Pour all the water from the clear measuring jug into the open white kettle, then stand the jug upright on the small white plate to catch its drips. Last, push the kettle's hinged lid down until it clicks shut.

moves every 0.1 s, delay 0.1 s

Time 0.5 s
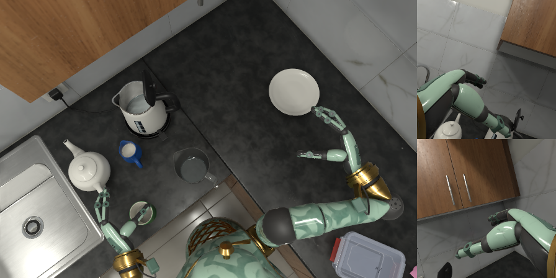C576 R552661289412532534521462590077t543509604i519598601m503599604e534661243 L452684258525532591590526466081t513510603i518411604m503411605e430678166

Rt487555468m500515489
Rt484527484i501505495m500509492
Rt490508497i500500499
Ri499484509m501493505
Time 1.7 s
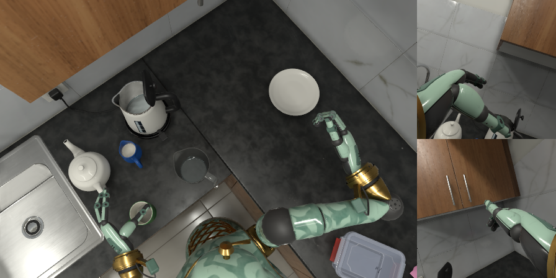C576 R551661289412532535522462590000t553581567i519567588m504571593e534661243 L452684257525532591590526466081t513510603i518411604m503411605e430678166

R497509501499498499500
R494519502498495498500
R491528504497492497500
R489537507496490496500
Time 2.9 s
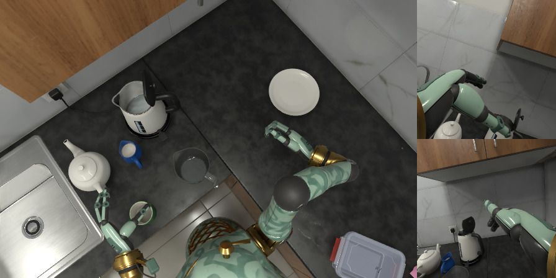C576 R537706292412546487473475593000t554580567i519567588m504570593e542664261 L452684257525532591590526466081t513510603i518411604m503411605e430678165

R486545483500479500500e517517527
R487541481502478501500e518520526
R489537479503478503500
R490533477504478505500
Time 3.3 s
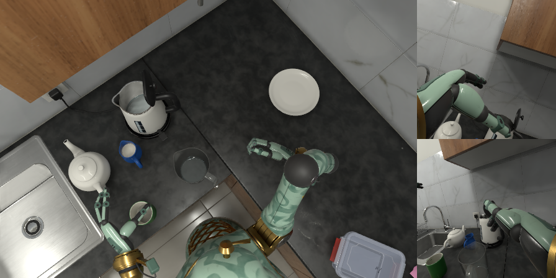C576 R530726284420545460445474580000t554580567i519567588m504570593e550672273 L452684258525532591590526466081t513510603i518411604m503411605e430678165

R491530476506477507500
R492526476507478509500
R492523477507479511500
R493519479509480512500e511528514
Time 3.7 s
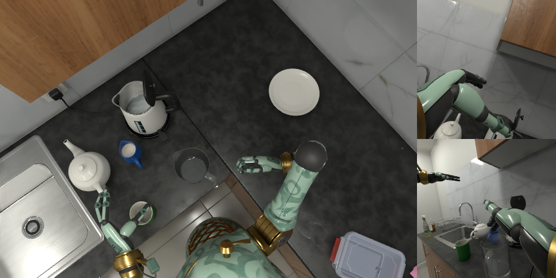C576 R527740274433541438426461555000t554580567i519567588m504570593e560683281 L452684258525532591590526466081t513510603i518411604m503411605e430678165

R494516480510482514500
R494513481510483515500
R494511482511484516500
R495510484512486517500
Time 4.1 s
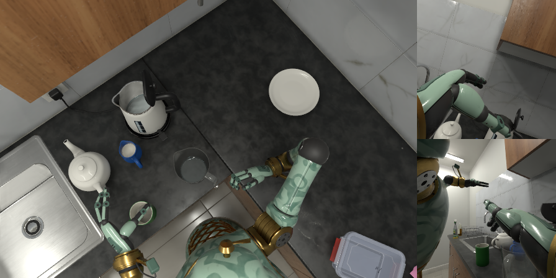C576 R524747265444537426426438526000t554580567i519567588m504570593e565695286 L452684258525532591590526466081t513510603i518411604m503411605e430678165

R495510486512488518500
R494509487513489518500e507523503
R494508489514491519500e503520503
R493507490515492519500
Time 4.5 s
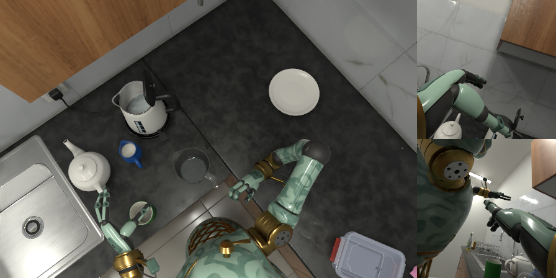C576 R522751259449536422441420502000t554580567i519567588m504570593e570706288 L452684257525532591590526466081t513510603i518411604m503411605e430678165

R493506491515493519500
R492506493516495519500
R491506495517497519500
R491506496517498519500e503511500
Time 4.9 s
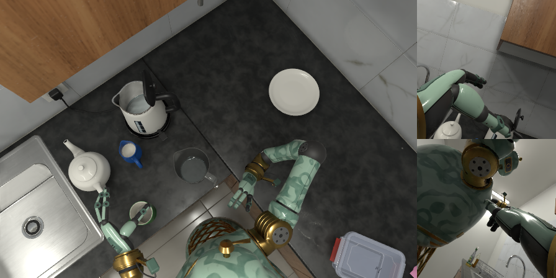C576 R519754255447538424468408476000t554580567i519567588m504570593e570713289 L452684258525532591590526466081t513510603i518411604m503411605e430678165

R490506498518499519500e506512498
R490505500519501518500e506508498
R489505502519501517500e504504499
R489504505520502515500e505503498
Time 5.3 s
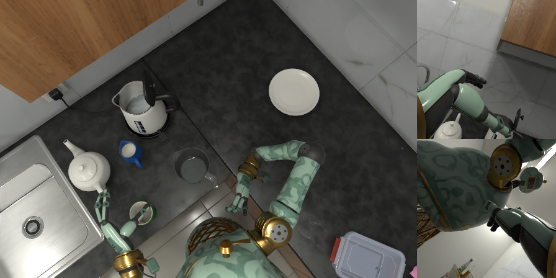C576 R513758255436541435498415448000t554580567i519567588m504570593e571717288 L452684258525532591590526466081t513510603i518411604m503411605e430678165

R489503508521503514500e506501497
R489502509521503514500e507503495 Le500499501
R489502510522503513500e509507493 Le500498501
R490501513523503512500e511508492 Le500498501
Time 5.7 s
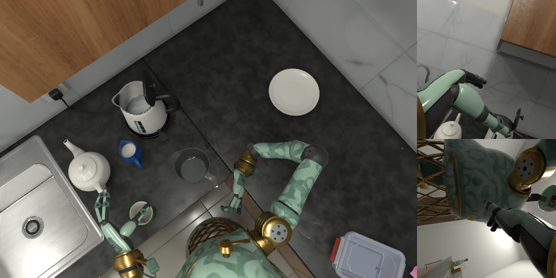C576 R508759259424543451513436424000t554580567i519567588m504570593e574719287 L452684258525532591590526466081t513510603i518411604m503411605e430679165

R491500515523503511500e508506492
R492498517524502509500e506503493
R493496518524502508500e506500495
R493495517522502507500e506501495 Le500500501
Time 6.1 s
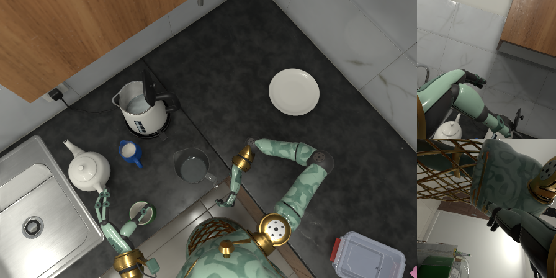C576 R504759267416544469518470406000t554580567i519567588m504570593e578721283 L452684258525532591590526466081t513510603i518411604m503411605e430678165

R494496514520502506500e503501496
R496497511515501505500e503502497 Le499499501
R497497507510501504500e501502498
R498499503506501502500e500502498
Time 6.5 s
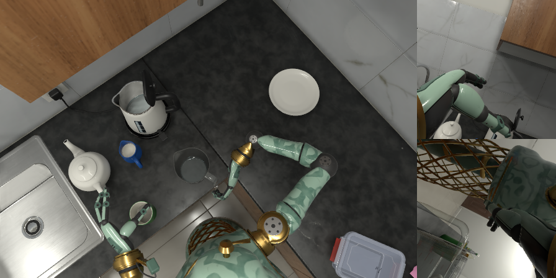C576 R501758275411543484518500402000t554580567i519567588m504570593e581721281 L452684258525532591590526466081t513510603i518411604m503411605e430678165

hold
R500499499
hold
hold
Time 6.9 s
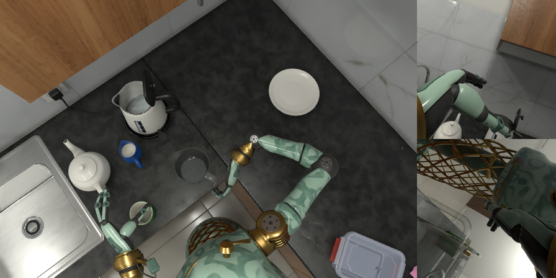C576 R501757276410542487517506402000t554580567i519567588m504570593e581722281 L452684258525532591590526466081t513510603i518411604m503411605e430678165

hold
R500500498
R500500497
hold
R500500497
hold
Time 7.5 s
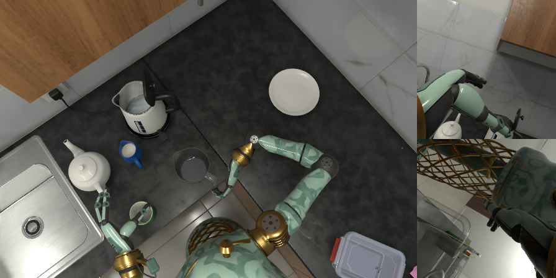C576 R501757276410542487517506402000t554580567i519567588m504570593e581722281 L452684258525532591590526466081t513510603i518411604m503411605e430678165

hold
R499503499
R497508499500501500500
R495514498500502500500e496510501
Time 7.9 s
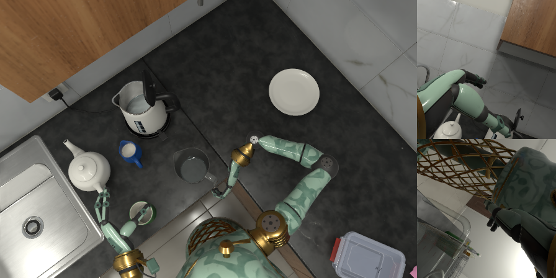C576 R501758275410542487517506402000t554580567i519567588m504570593e581722281 L452684258525532591590526466081t513510603i518411604m503411605e430678165

R494519498500503500500e497519499
R493524498e495525499
R493527497500502500500e494526498
R493526498e493525498
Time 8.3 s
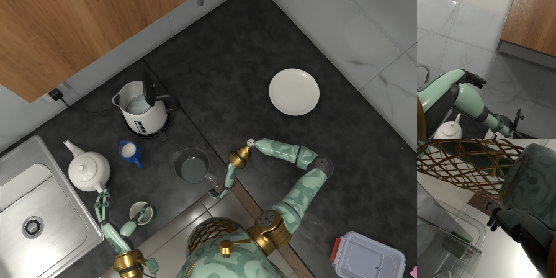C576 R498766275410542489514505401000t554580567i519567588m504570593e579729281 L452684258525532591590526466081t513510603i518411604m503411605e430678165

R494523499e492523498
R494518500e492519498
R494513501
R495509502
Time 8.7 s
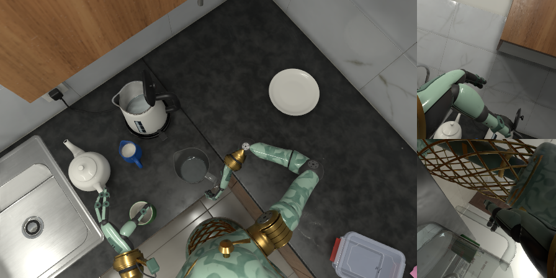C576 R495776276409541490513505401000t554580567i519567588m504570593e576739280 L452684258525532591590526466081t513510603i518411604m503411605e430678165

R496507502
R497504501
R498502501
hold
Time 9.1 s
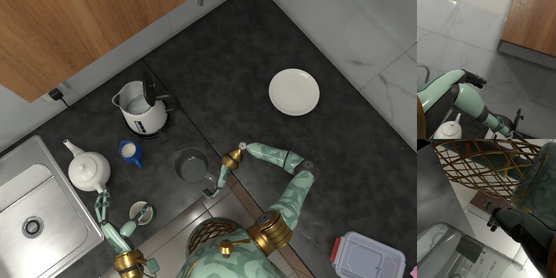C576 R494779277410542490513505401000t554580567i519567588m504570593e574742280 L452684258525532591590526466081t513510603i518411604m503411605e430678165

Rt501499500
hold
Rt500500499
Ri500491495m500490495
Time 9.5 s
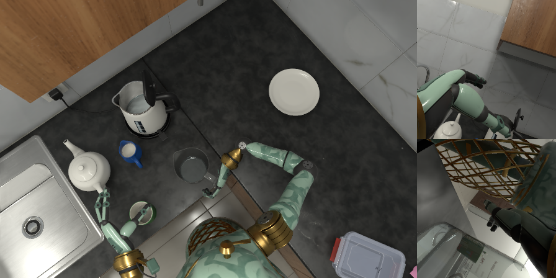C576 R493780277410542491513505401000t555580567i519567588m504570593e573742280 L452684257525532591590526466081t513510603i518411604m503411605e430678165

Ri500489494m500488493
Rt500500501i500490494m500489493
Rt500500501i499491493m500490492
Ri499492492m500491491
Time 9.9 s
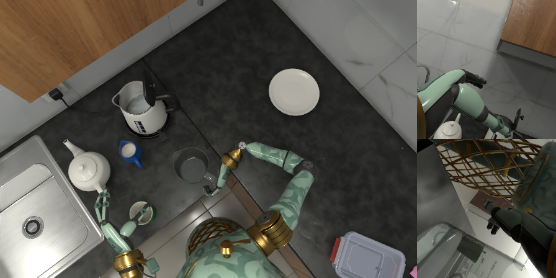C576 R493780277410542491513505401000t554580567i519557582m504559587e573742280 L452684258525532591590526466081t513510603i518411604m503411605e430678165

Ri500493492m500492491
Ri500495491m500494491
Ri500495491m500494490
Ri500495491m500494490
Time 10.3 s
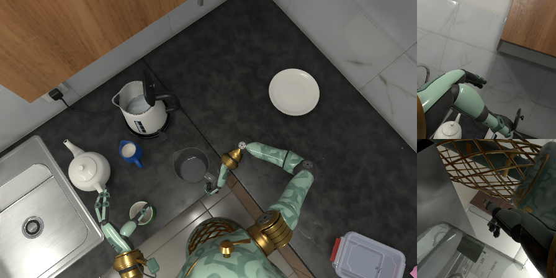C576 R493780277410542491513505401000t554580567i519548572m504549576e573742280 L452684258525532591590526466081t513510603i518411604m503411605e430678165

Ri500495491m500494490
Ri500496491m500495490
Ri500500499m500500499
Ri500500499m500500499
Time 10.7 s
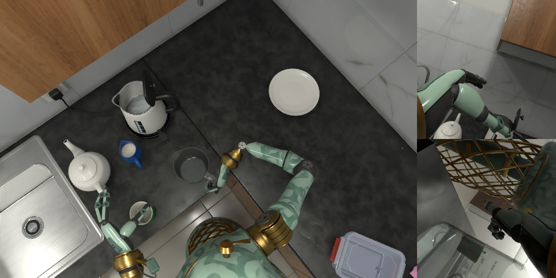C576 R493780277410542490513505401000t554580567i519542561m504542563e573742280 L452684258525532591590526466081t513510603i518411604m503411605e430678165

Ri500500498m500500498
hold
Ri500500496m500500495
Ri500500496m500500496
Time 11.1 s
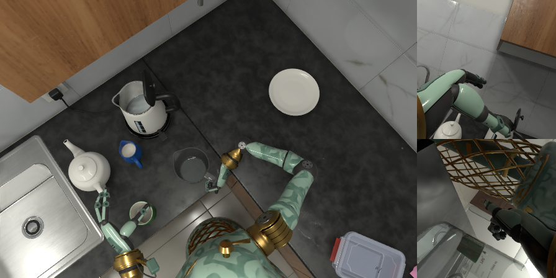C576 R493780277410542490513505401000t554580567i519542560m504541560e573742280 L452684258525532591590526466081t513510603i518411604m503411605e430678165

Ri500500495m500500495
Ri500500495m500501495
Ri501500495m500501495
Ri501500495m500501495
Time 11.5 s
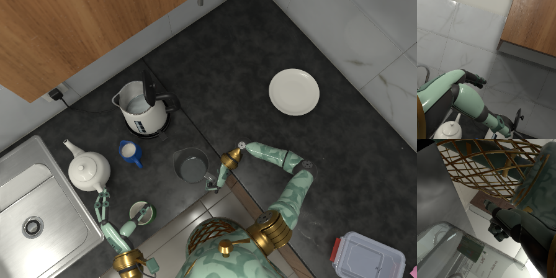C576 R493780277410542490513505401000t554580567i519541557m504542554e573742280 L452684258525532591590526466081t513510603i518411604m503411605e430678165

hold
Ri500500495m500501495
hold
Ri500501495m500502495
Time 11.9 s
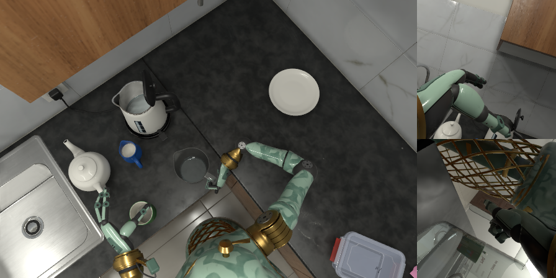C576 R493780277410542490513505401000t555580567i519539555m504541551e573742280 L452684258525532591590526466081t513510603i518411604m503411605e430678165

Ri500501495m500502495
hold
Rm500502495
R501499499i501501495
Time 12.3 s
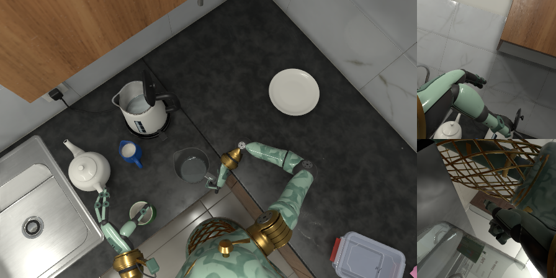C576 R493780277410542490513505401000t555580567i519539554m504540549e573742280 L452684258525532591590526466081t513510603i518411604m503411605e430678165

Rm500502495
hold
Ri500501495
hold
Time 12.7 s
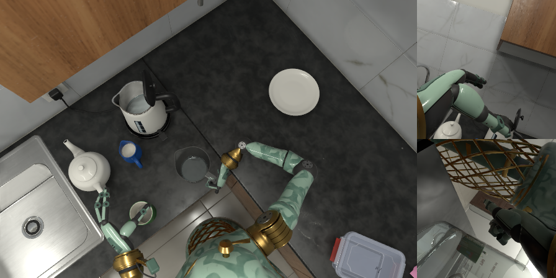C576 R493780277410542490513505401000t555580567i519538553m504539547e574742280 L452684258525532591590526466081t513510603i518411604m503411605e430678165

hold
R500499499
R500498499
R500497498
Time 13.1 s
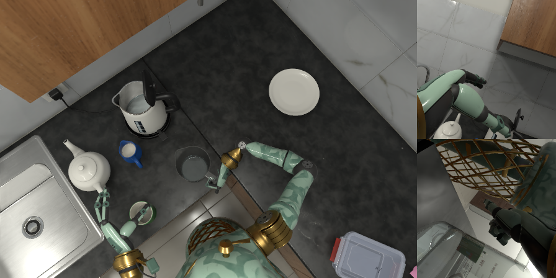C576 R493780278410542490513505401000t555580567i519538553m504539547e573742280 L452684258525532591590526466081t513510603i518411604m503411605e430678165

R500495498501500501500
R500494498502500501500
R500491499
R500486499e503488504
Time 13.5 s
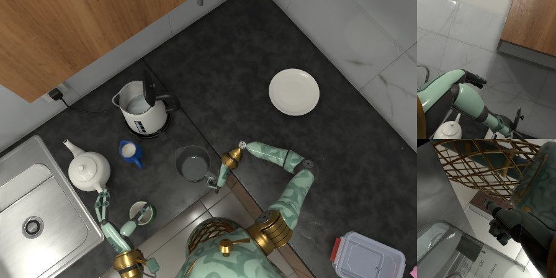C576 R493778277410542491513506401000t555581566i519538553m504539547e574741281 L452684258525532591590526466081t513510603i518411604m503411605e430678165

R501480498502500501500
R501476498
R500475499e502486504
R500477499e501487504
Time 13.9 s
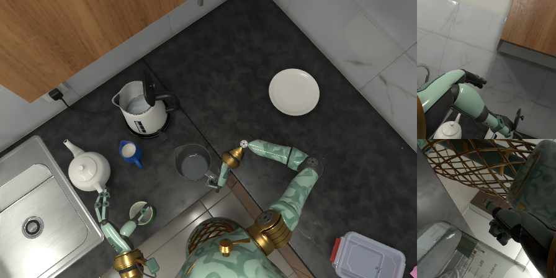C576 R493770278409541491513507401000t555581566i519538553m504539547e576735282 L452684258525532591590526466081t513510603i518411604m503411605e430678165

R500482499e501491502
R500488498e500495501
R500493498501500501500e499498501
Re499500501
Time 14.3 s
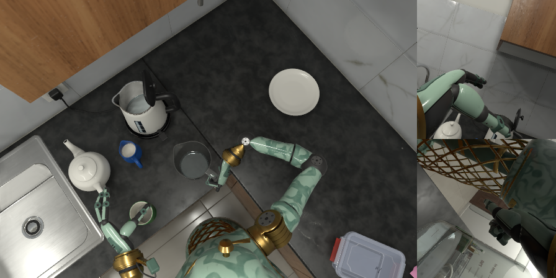C576 R493763278409541491513507401000t555581566i519538553m504539547e577730283 L452684258525532591590526466081t513510603i518411604m503411605e430678165

hold
R500499499
hold
R497497498501501500500 L500500498
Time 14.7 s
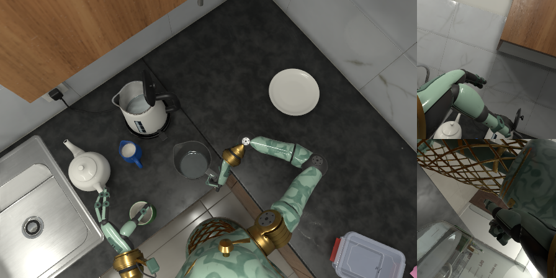C576 R493762278409541491513507401000t555581566i519538553m504539547e577730283 L452684258525532591590526466081t513510603i518411604m503411605e430678165

R493494498500502500500
R486489498499504500500
R476483499498507500500
R468477499497510499500
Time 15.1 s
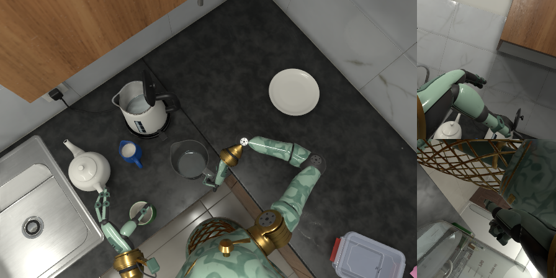C576 R490760278409541494509506401000t555581566i519538553m504539547e576731284 L452684258525532591590526466081t513510603i518411604m503411605e430678165

R462473498496512499500e476500514
R459471498496512499500
R459469498496512499500
R460470499496513499500
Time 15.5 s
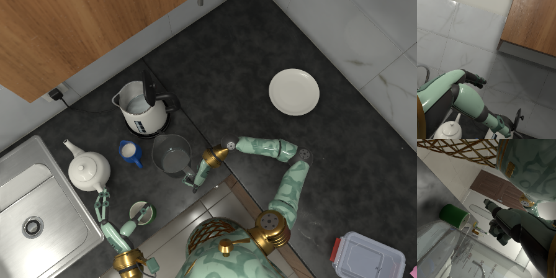C576 R474749278410544506493499400000t555581566i519538553m504539547e566732289 L452684258525532591590526466081t513510603i518411604m503411605e430678165

R461473499496513500500
R465477500496513500500
R471483501496513499500
R476488502496513499500
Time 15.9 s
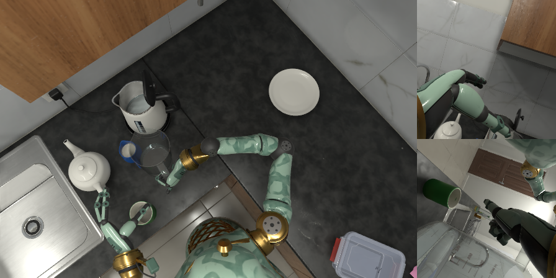C576 R457738279414547519475492404000t555581566i519538553m504539547e552727295 L452684258525532591590526466081t513510603i518411604m503411605e430678165

R479492503496513499500e481489503
R481494504496513499500e482490502
R481495504496513499500e482490501
R481495504496512499500e480492500 Le498497503
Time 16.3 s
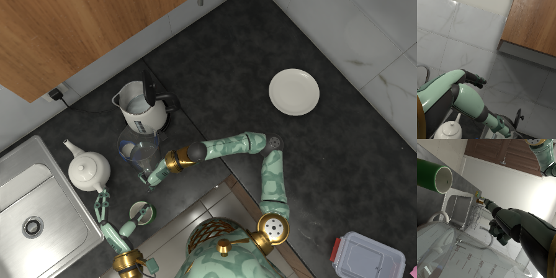C576 R446734282420551531457486411000t555581566i519538553m504539547e544721296 L452684257525532591590526466081t513510603i518411604m503411605e430679165

R482496504496512499500
R482496504497513499500
R482495504497513499500
R482495504496513499500
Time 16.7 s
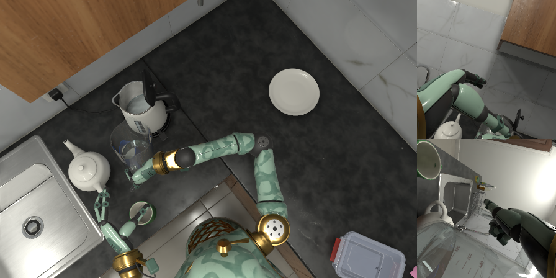C576 R438733284428555542441481422000t555581566i519538553m504539547e535718296 L452684257525532591590526466081t513510603i518411604m503411605e430678165

R482495504496513499500
R482496505496512499500
R482496505496512498500
R484496504496512498500
